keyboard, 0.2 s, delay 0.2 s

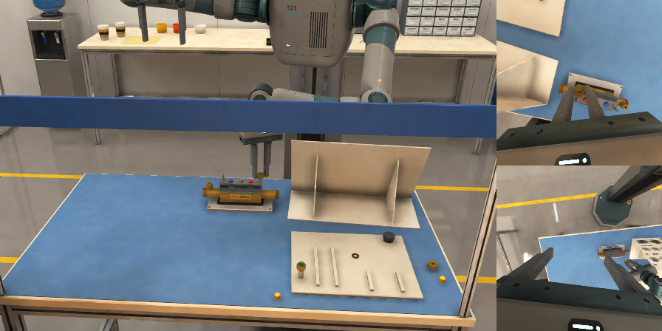R -285 371 1673, 0 100 0, 95 0 -32, 128. L 37 747 1419, 0 100 0, -95 -1 -32, 28. Base. Camera 889, 0 45 89, 100 0 0

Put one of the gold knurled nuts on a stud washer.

L> a1 f5 w9 q6 x6
